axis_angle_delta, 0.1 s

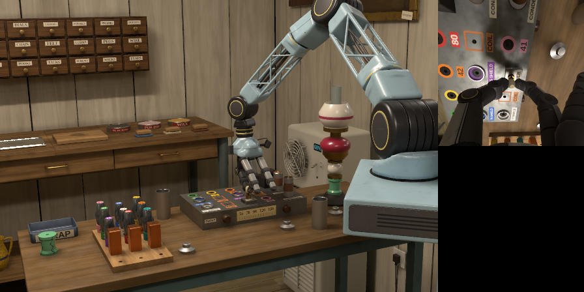R 583 -461 117, -6 4 -100, -69 72 7, 9, tips 0 -16 174, 30 126 156, 0 16 177, -30 126 155. Base. Camera 44 1346 669, 33 -92 -21, -94 -33 -3

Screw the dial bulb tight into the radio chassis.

position: 0.0 0.0 0.0; rotation: 0.31 0.94 0.10 0.1; gripper: 0.0; thumb: 0.0 3.7 -2.3; index: 0.0 0.0 0.0; middle: 0.0 -5.8 -4.5; ring: 0.0 0.0 0.0
